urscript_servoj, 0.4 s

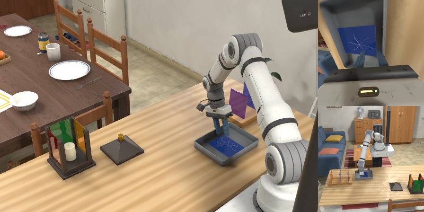R joints 28 60 82 -11 57 70, 534 -290 34, -34 1 -94, 94 -1 -34, 36. Torso joints 594. Base. Camera -368 846 1097, 63 -55 -55, -65 -76 0
servoj([0.4878, 1.0447, 1.4314, -0.1863, 0.9902, 1.2216])
rq_move(171)
set_torso([0.594])
set_base([0.000, 0.000, 0.0000])

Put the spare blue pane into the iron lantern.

servoj([0.5011, 0.9445, 1.3856, -0.1486, 1.1230, 1.2084])
rq_move(185)
set_base([0.000, 0.000, 0.0002])
